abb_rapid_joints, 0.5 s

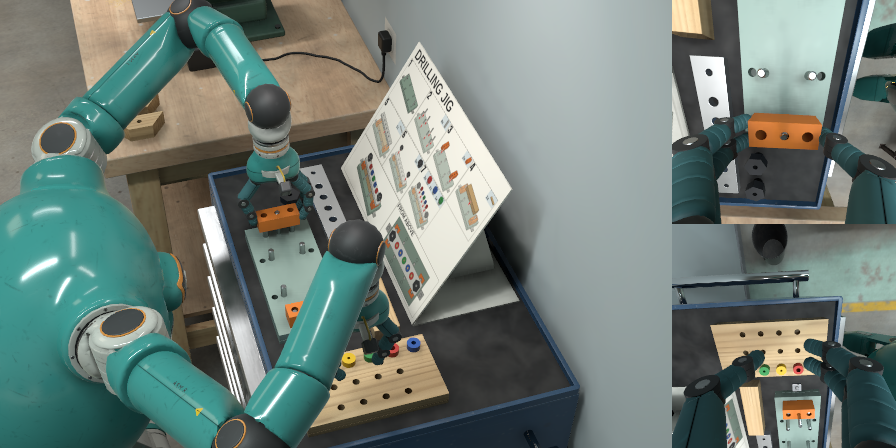R joints 115 102 -66 119 -62 103 53, 371 -333 130, 1 1 -100, -100 9 -1, 43, tips 0 -30 146, 12 30 146, -12 29 147. L joints 125 59 -77 118 -68 88 -99, 384 75 70, 1 0 -100, -100 9 -1, 68, tips 0 43 145, 12 -42 146, -12 -42 146. Torso joints 428. Base. Camera 9 -1226 1313, 25 68 -69, 93 -36 -2
T_ROB_R: MoveAbsJ [114.5,101.9,-65.8,119.0,-62.5,102.9,53.0], vmax, fine, tool0;
T_ROB_R: g_MoveTo 42.7;
T_ROB_R: Set_thumb [0.0,-30.3,145.8];
T_ROB_R: Set_index [11.5,29.5,146.5];
T_ROB_R: Set_middle [-11.5,29.5,147.0];
T_ROB_L: MoveAbsJ [124.5,58.7,-76.7,117.9,-67.9,88.4,-98.6], vmax, fine, tool0;
T_ROB_L: g_MoveTo 68.4;
T_ROB_L: Set_thumb [0.0,43.4,145.4];
T_ROB_L: Set_index [11.5,-42.1,146.5];
T_ROB_L: Set_middle [-11.5,-42.1,146.5];
Set_torso [428.5];
Set_base [0.0,0.0,0.0];

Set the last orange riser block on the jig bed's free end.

T_ROB_R: Set_thumb [0.0,-30.2,145.9];
T_ROB_R: Set_index [11.5,29.9,146.6];
T_ROB_R: Set_middle [-11.5,30.2,146.5];
T_ROB_L: MoveAbsJ [123.1,58.4,-77.3,118.9,-69.6,87.3,-98.0], vmax, fine, tool0;
T_ROB_L: g_MoveTo 53.5;
T_ROB_L: Set_thumb [0.0,24.7,142.4];
T_ROB_L: Set_index [11.5,-26.4,144.5];
T_ROB_L: Set_middle [-11.5,-26.4,144.5];
Set_base [-0.1,0.2,0.0];
